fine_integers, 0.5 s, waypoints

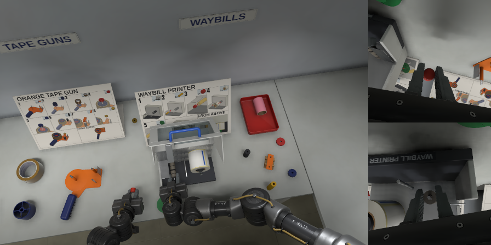R 616 71 66, 75 -30 -58, 25 95 -18, 22. L 611 254 116, 64 -30 -71, 34 94 -9, 20. Camera 300 134 1293, 40 -16 -90, -40 -92 -2
61589,7066,6613,1803,22067,-3351,2161,61112,25419,11649,3682,23440,-2702,1989

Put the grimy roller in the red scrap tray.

59653,7506,6593,1800,22069,-3353,0,61105,25409,11653,3682,23441,-2699,37
